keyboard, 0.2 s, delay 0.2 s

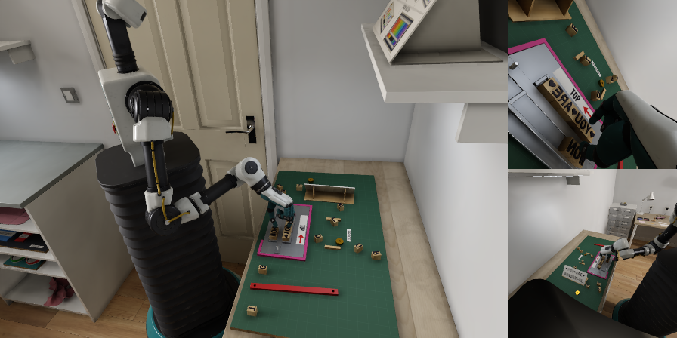R 35 722 809, -3 94 -34, 99 -1 -12, 17, tips 15 24 124, 15 70 126, 6 43 73, -10 41 65, -22 39 59. Base. Camera 789, -4 52 85, 100 9 0

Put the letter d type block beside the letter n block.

> d38 s11 q8
